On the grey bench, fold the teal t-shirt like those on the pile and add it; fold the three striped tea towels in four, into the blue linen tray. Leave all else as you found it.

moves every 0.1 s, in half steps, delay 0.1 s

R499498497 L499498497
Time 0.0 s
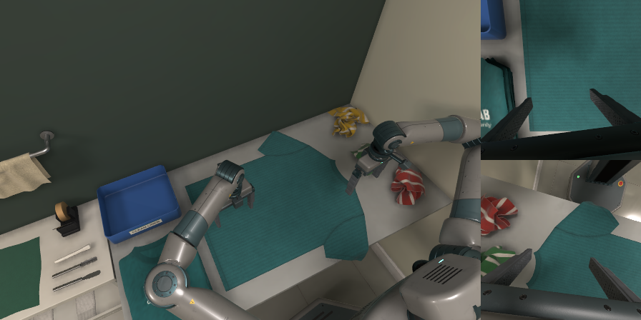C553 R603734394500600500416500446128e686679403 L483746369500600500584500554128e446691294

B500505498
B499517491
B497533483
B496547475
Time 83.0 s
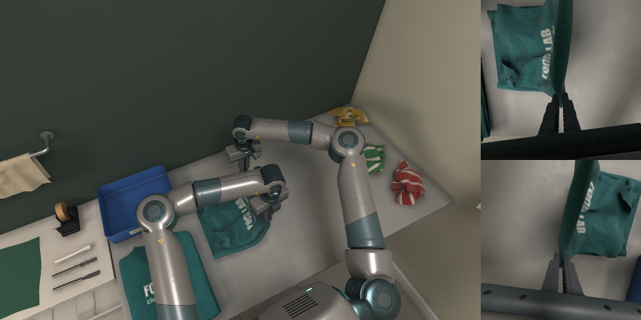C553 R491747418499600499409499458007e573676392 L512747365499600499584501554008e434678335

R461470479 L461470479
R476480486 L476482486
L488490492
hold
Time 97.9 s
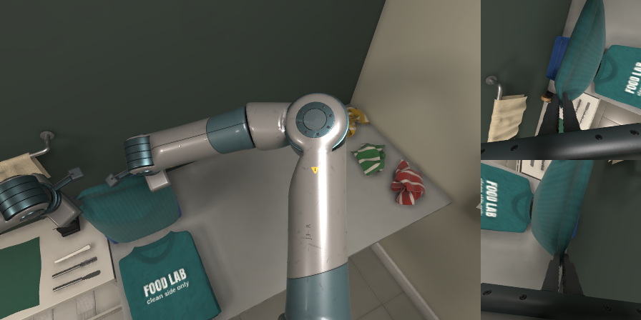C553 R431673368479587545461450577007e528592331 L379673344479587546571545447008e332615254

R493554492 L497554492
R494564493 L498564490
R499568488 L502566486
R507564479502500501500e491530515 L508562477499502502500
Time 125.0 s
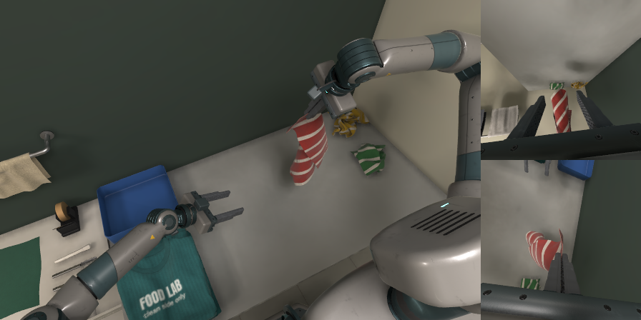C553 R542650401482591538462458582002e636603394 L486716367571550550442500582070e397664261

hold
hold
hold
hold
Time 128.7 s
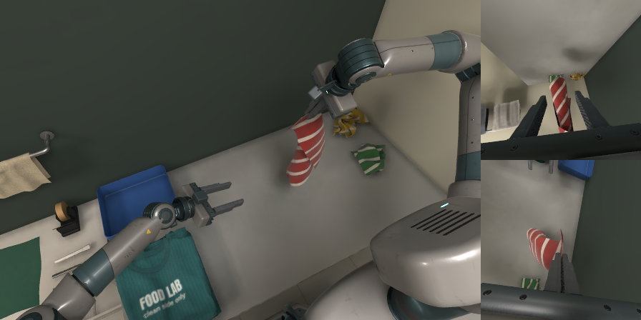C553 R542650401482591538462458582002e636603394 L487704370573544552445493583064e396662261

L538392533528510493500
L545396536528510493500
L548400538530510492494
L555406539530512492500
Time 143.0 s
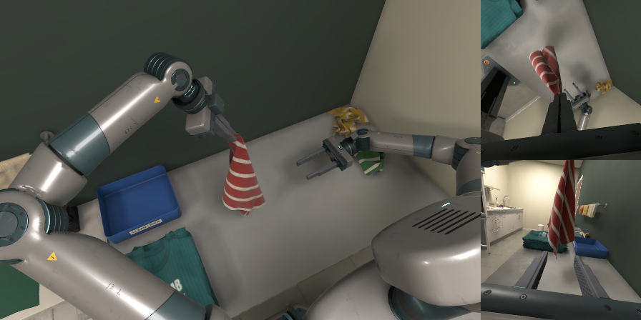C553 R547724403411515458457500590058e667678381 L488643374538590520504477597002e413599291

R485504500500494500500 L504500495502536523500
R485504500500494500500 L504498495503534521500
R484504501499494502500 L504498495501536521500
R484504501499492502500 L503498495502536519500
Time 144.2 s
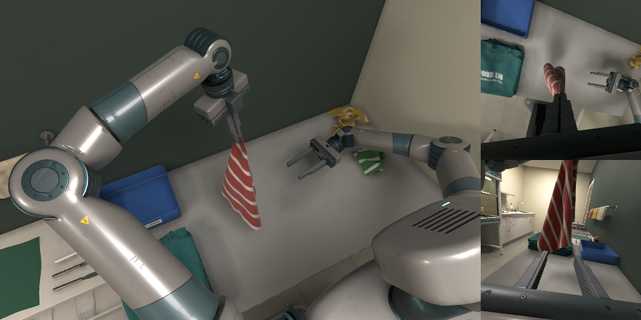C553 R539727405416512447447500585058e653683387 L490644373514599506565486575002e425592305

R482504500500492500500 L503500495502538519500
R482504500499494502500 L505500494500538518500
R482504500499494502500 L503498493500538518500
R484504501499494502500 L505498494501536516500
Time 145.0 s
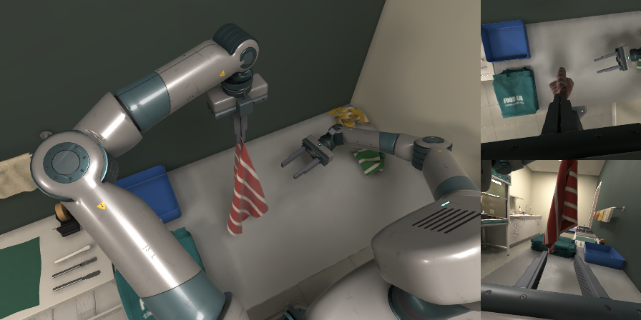C553 R534729406420510441440500580058e643686390 L492644373498600504589499545002e432590311

hold
hold
hold
hold
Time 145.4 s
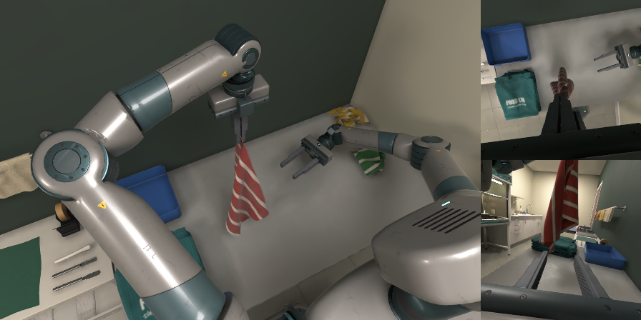C553 R534729406420510440440500580058e642686390 L492644373498600505591500542002e433589311

hold
hold
hold
hold
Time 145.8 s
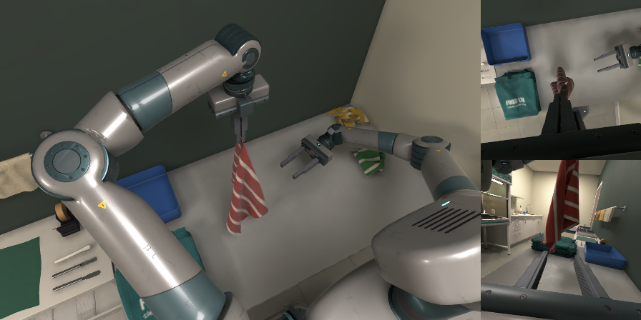C553 R534729406420510440440500580058e642686390 L492644373498600505591500542002e433589311

hold
hold
hold
hold
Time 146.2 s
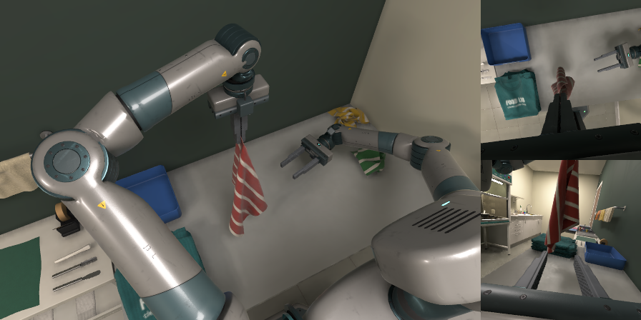C553 R534729406420510440440500580058e642686390 L492644373498600505591500543002e433589311

hold
R499498497
hold
hold
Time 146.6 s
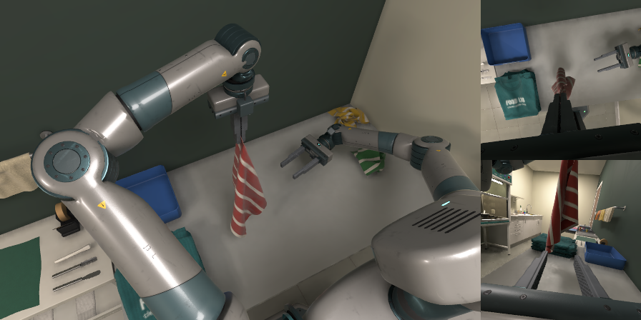C553 R534729406420510440440500580058e642686390 L492644373498600505591500543002e433589311

hold
hold
hold
hold
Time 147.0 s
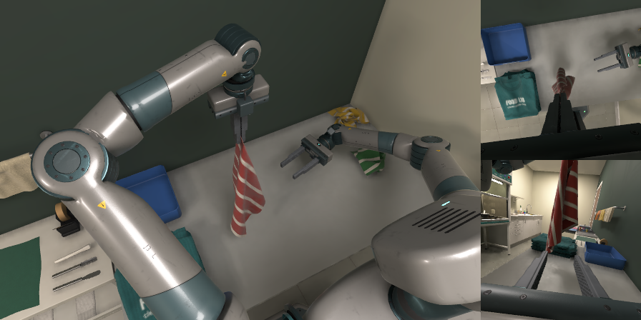C553 R534729406420510440440500580058e642686390 L492644373498600505591500543002e433589311

hold
hold
hold
hold
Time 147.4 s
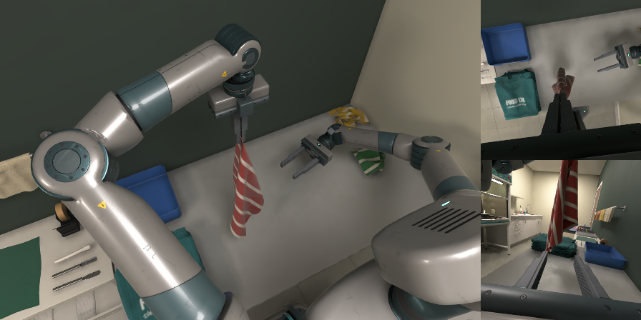C553 R534729406420510440440500580058e642686390 L492644373498600505591500543002e433589311

hold
hold
hold
hold
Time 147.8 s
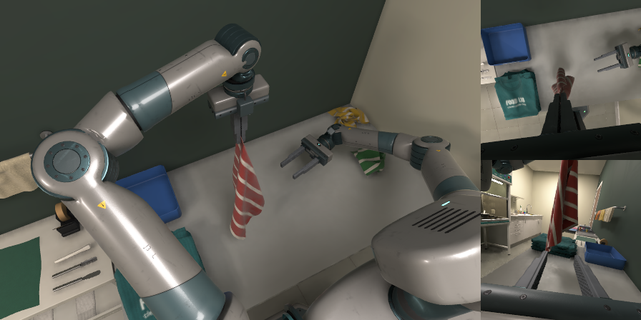C553 R534729406420510440440500580058e642686390 L492644373498600505591500543002e433589311

hold
hold
hold
hold
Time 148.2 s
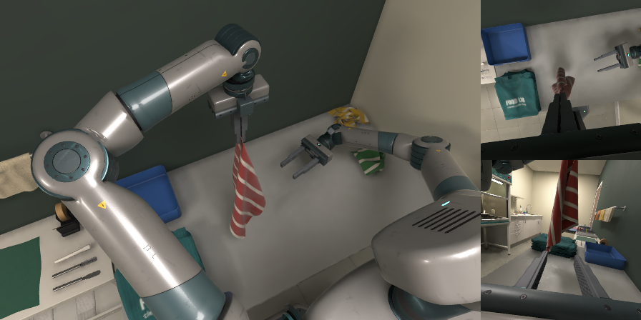C553 R534729406420510440440500580058e642686390 L492644373498600505591500543002e433589311

hold
hold
hold
hold
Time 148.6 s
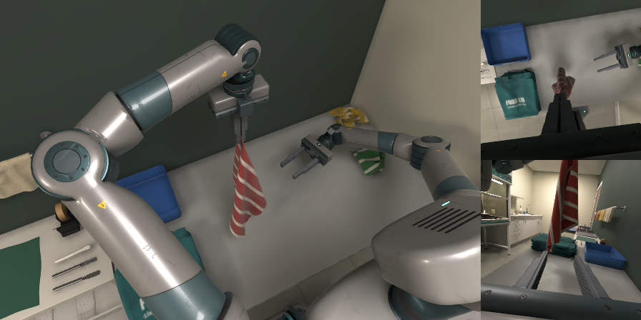C553 R534729406420510440440500580058e642686390 L492644373498600505591500543002e433589311

hold
hold
hold
hold
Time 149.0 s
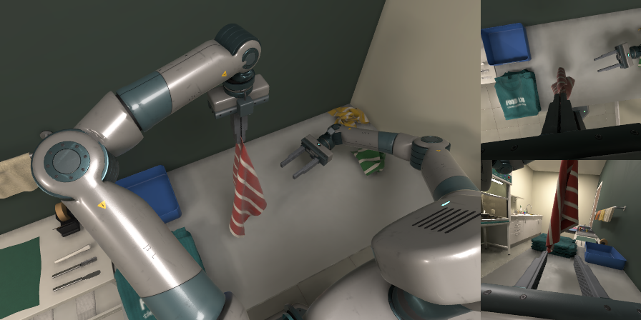C553 R534729406420510440440500580058e642686390 L492644373498600505591500543002e433589311

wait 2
R516498499504502497500 L507498510
R535496501508504493500 L517498526501500498500
R564496505513508486500 L530498549504500497500
R585496507517510482500 L542498566506500496500
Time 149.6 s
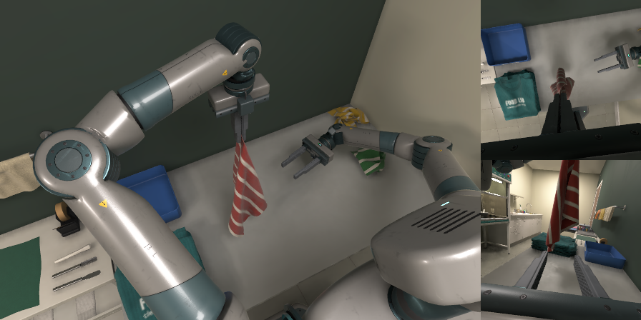C553 R536729406420512441441500581058e644685390 L493644374498600505590500543002e434589312

R601496510521512479500 L548498577507502494500
R607496508523514475497e600432474 L551498584509502495500
R607496508525514474500e601428468 L551498585509500495500e563510554
R606498505526514472500e597428462 L552500586510500493500e566510553
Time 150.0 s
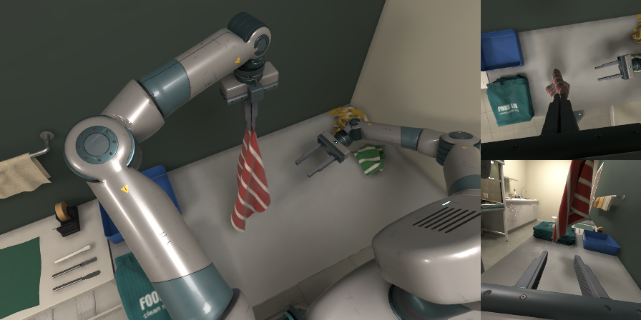C553 R551729408419527448446498584056e660676386 L500644386500600507591497542002e441591320

R605500503526514472500e588432459 L553498584510500493500
R601502501526512472500 L554498583510500493500
R596502498527504471500 L555502581509500495500
R593504495529496472497 L556506579509498495500
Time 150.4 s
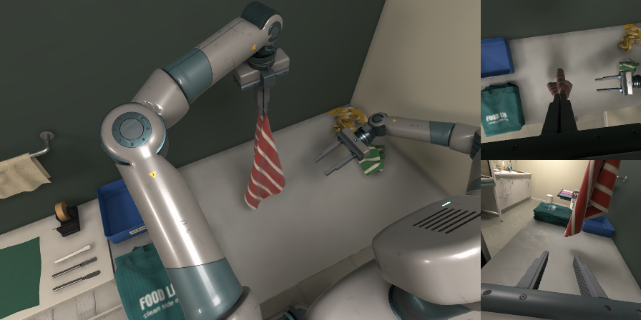C553 R568729409420546460452493588055e676664379 L509644400504599511590492542002e452592328

R589504493529490472500 L558514580509498495500
R588506491529488472500 L558520580509496495500
R584506491527486471500 L559526576509496495500
R580504489528486469500 L555530572510496498500
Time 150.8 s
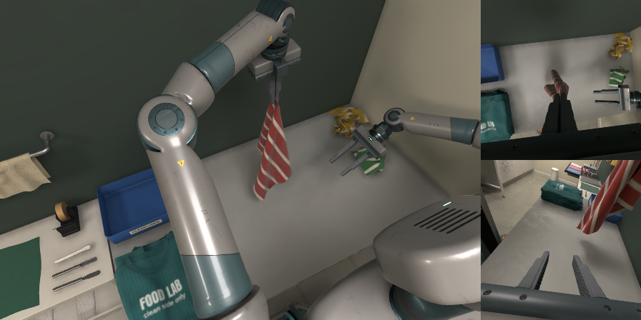C553 R582730409430563467448487585052e685657373 L518646414506599515590488543002e463595336

R572504487528486469500 L550536563510496498500
R565502488530486470500 L542540553510496498500
R555502486529484472497 L529542538509496495500
R544502485527484471500 L517546521509496495500
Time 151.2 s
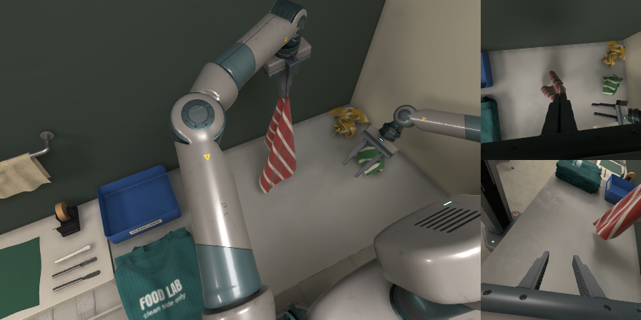C553 R595731408444578473440483578052e690652368 L527651425507598519588485544002e474600342

R535500486524482472500 L504554500507494494500
R528500487524478472500 L495562482507490494500
R526498486522476473500 L487574465507490494500e441522490
R523498489522476473500 L484580455505488494500
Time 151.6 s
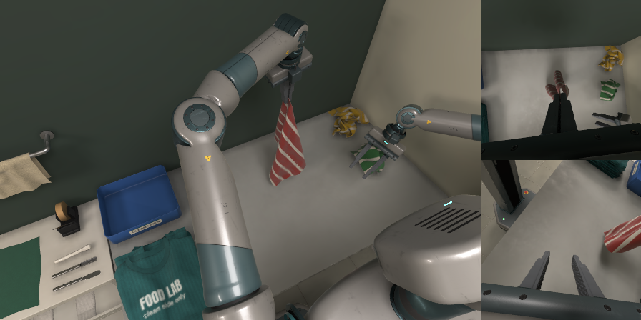C553 R602732406460589481430483569049e692650366 L529660428508597523586481547002e472604343

R522496490522478473500 L482586445505490494500
R519496491521478474500 L480586440505490494500
R515496492520480476500 L479586437505490494500
R511498492516480479500 L479584437506488492500
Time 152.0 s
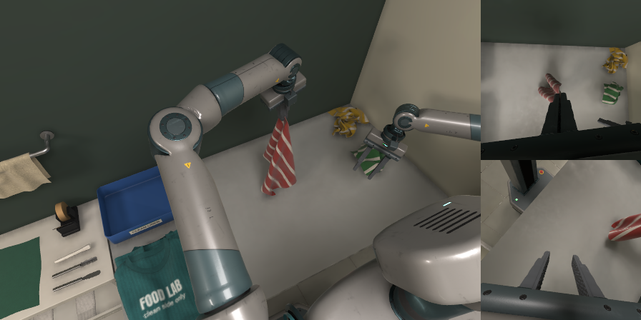C553 R606731405475596488419487557049e692649367 L526674421509596528583477551002e460608340

R504498491512484484500 L479582437504486491500
R501498489509486486500 L478580434505486489500
R498498490507488490500 L477578432507486490500
R494498489506490492500 L474576428507486490500
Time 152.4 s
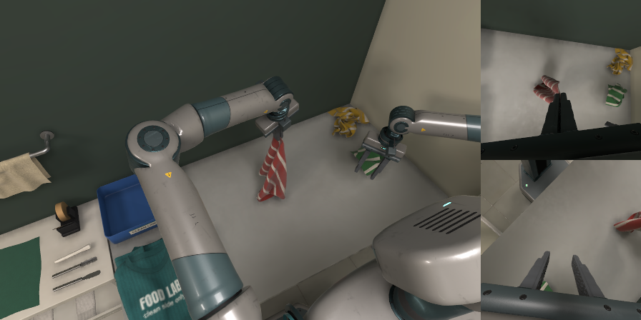C553 R607731404486599494413491548049e690649368 L523687411511594531578472556002e449613336

R493498488506490492500 L473576426507486490500
R489498486504490491500e481494522 L473572426507486490500
R488498488504490491500e478498523 L475572426507486490500
R488496488504490491500 L475572426507486490500
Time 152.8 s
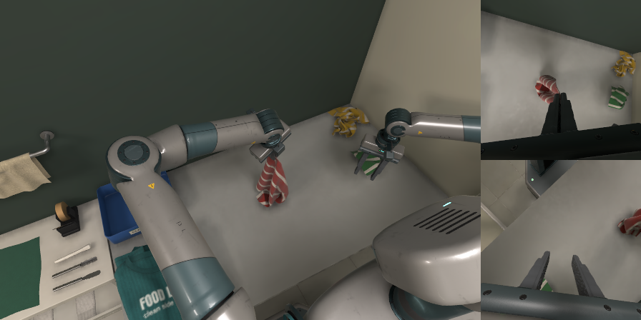C553 R606732402491600496410494543049e688649370 L519700400514592537571465561002e439618331

R490498489505490489500 L473572426506486492500
R488498488506490492500 L473572426506486492500e452558471
R489498486506490492500 L475572426507486490500e453562469
R491498487505492494500 L477572427507486490500e455572468
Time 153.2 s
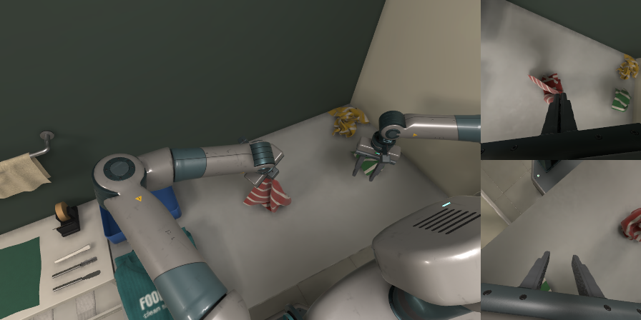C553 R604731401497600499407497537049e685649374 L514712389515590541565460565002e430627327

R491498487503492495500 L477574425507488490500
R492498489501494498500 L479576426507488490500
R492498489500494500500 L478576428508488488500
R493498490500494500500 L478576428508488488500
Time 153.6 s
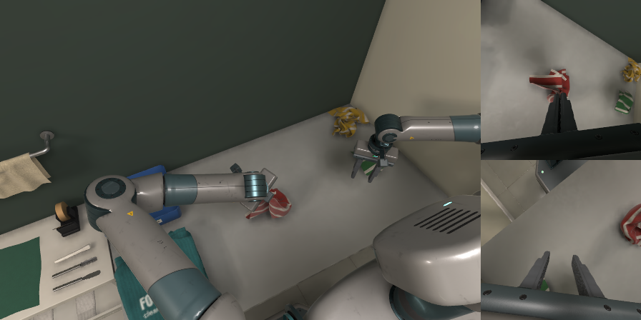C553 R603732399500600501406500533049e683649375 L511724377517587546558454567002e423639321

R493498488500494500500 L478574428508488488500
R493496488 L478574428508488488500e466600436
R493498488500496500500 L479574426508488488500e469598430
R493498488500494500500 L480574429507488490500e470596427
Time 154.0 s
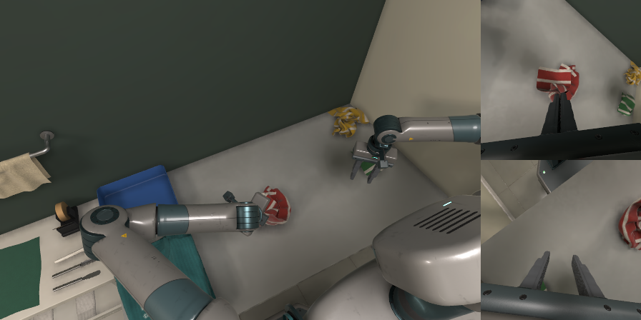C553 R602732398499600500405499530049e683649376 L507736366519584550550447569002e416656311

R492498489 L481562436507488490500e476582429
R493498490500496500500 L483552446506490492500
R493498490500496500500 L488542455506492492500e483576424
R495498491 L490538460505494494500e487606397
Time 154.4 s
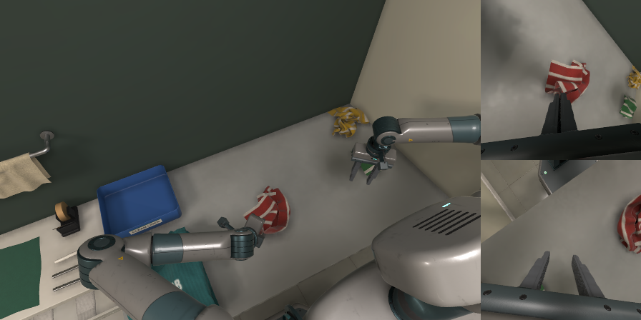C553 R601731396499600500404499528049e682650376 L504747356520581555543442570002e411670300

R495498491 L491534463504496495500e494630371
R494498493 L487530465504496495500e506640355
R494496493 L487526467e519636350
R494498493 L487526467504496495500e535626351
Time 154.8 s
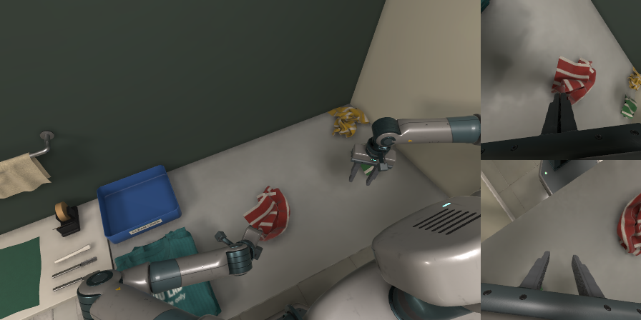C553 R600732395499600500404499526049e682650377 L503753350521580557539440570002e410688283

R495498491 L487526467e545618351
R495498491 L485528466505496498500e556608352
R493498490 L486530465505496498500e563598355
R493498490 L484530464505494498500e567582361
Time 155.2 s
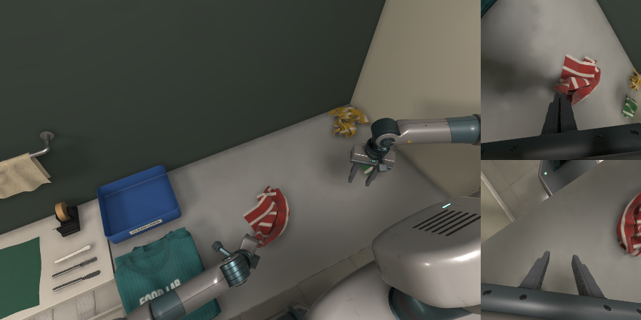C553 R599731395499600500404499526049e682650377 L502757346522578558537438569002e416707259

R493498490 L485532462504494497500e568570368
R493498488 L483536457504494495500e572558364
R491498487 L481542447504496495500e575546358
R490498484 L479544442504496495500e570530360
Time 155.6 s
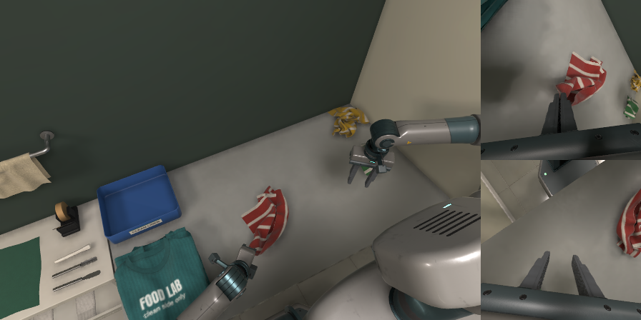C553 R598731393499600500404499526049e681650378 L499762340522577560534436569002e427719237

R491498487 L480540444504496495500e557514379
R493498488 L482532454504494497500e541502407
L488520470503496499500e525498446
hold
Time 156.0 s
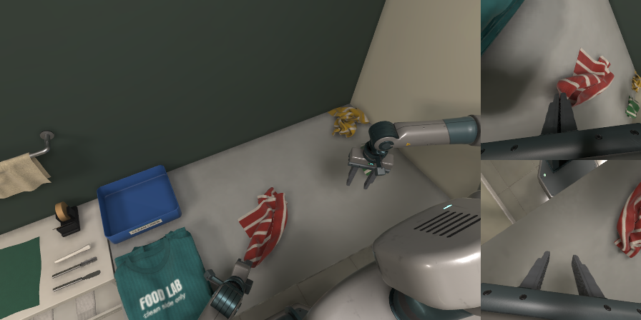C553 R597731391499600500404499527049e680650379 L496769331523575562531434568002e436723217

hold
L501500498
R499498497
hold
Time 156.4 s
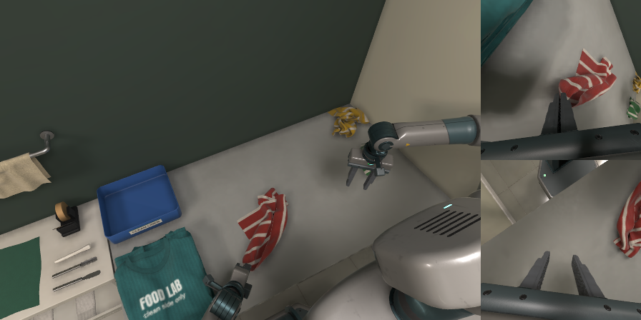C553 R596732391499600500404499526049e680650379 L495771330522575563530434568002e438723214

hold
R478498494500496500500
R455498492500492500497
R421500490500486500500
R397502489501482498497
